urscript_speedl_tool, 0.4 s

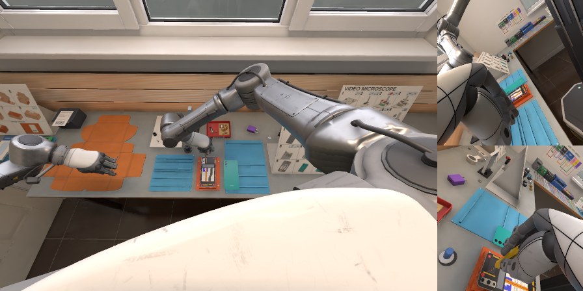R -67 703 379, 4 100 -1, 99 -4 -15, 4, tips 17 41 133, 25 61 134, 7 62 134, -11 37 72. L -407 593 217, 30 95 0, -95 30 0, 0, tips 23 -48 87, 19 -50 134, 6 -47 80, -11 -44 71. Base. Head -18 60. Camera 833, 0 87 50, 100 0 0

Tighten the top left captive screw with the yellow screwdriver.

speedl(in_tool([-0.001, -0.001, 0.006, 0.00, 0.00, 0.00]), a=5) # right
rq_move(255) # right
set_thumb([0.000, 0.000, 0.000]) # right
set_index([0.000, 0.000, 0.000]) # right
set_middle([0.000, 0.000, 0.000]) # right
set_ring([0.000, 0.000, 0.000]) # right
speedl(in_tool([0.000, 0.000, 0.000, 0.00, 0.00, 0.00]), a=5) # left
rq_move(255) # left
set_thumb([0.000, 0.000, 0.000]) # left
set_index([0.000, 0.000, 0.000]) # left
set_middle([0.000, 0.000, 0.000]) # left
set_ring([0.000, 0.000, 0.000]) # left
set_base([0.000, 0.000, 0.000])
set_head([0.00, 0.00])
